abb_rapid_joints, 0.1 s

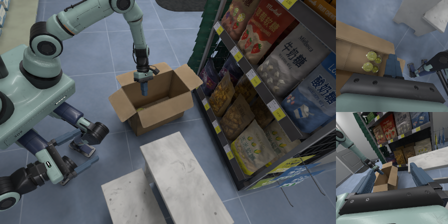R joints 16 21 0 128 84 72 27, 322 -62 659, 31 95 -7, 92 -31 -25, 94. L joints 46 33 -8 110 63 38 49, 238 417 408, 34 -36 -87, -34 -91 24, 0. Torso joints 22. Camera 620 -229 1259, -20 57 -80, 86 48 13
T_ROB_R: MoveAbsJ [15.8,21.5,0.4,127.8,83.5,71.9,26.8], vmax, fine, tool0;
T_ROB_R: g_MoveTo 94.0;
T_ROB_L: MoveAbsJ [46.2,33.0,-8.4,109.6,63.2,37.7,49.2], vmax, fine, tool0;
T_ROB_L: g_MoveTo 0.0;
Set_torso [22.4];

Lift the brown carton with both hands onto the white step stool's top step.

T_ROB_L: MoveAbsJ [40.5,37.6,-11.3,108.4,60.0,29.8,54.6], vmax, fine, tool0;
